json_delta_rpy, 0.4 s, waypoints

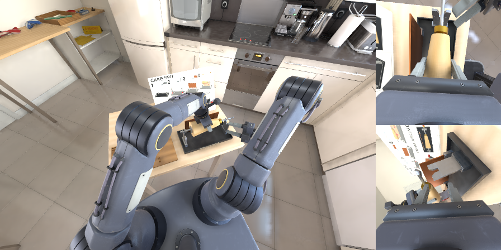R 360 -397 858, 75 61 -26, -34 0 -94, 48. L 406 -273 886, 0 -35 -94, -100 2 0, 60. Base. Camera 42 -28 1475, 55 -20 -81, -34 -94 0

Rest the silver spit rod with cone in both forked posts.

{"right": {"position": {"x": -0.3, "y": 0.1, "z": 0.3}, "rotation": {"roll": 0.0, "pitch": 0.1, "yaw": 0.0}}, "left": {"position": {"x": 0.5, "y": -1.6, "z": -3.3}, "rotation": {"roll": -0.2, "pitch": -0.1, "yaw": 0.1}, "grip": 0.46}, "base": {"forward": -0.1, "left": 0.1, "turn_left": 0.0}}
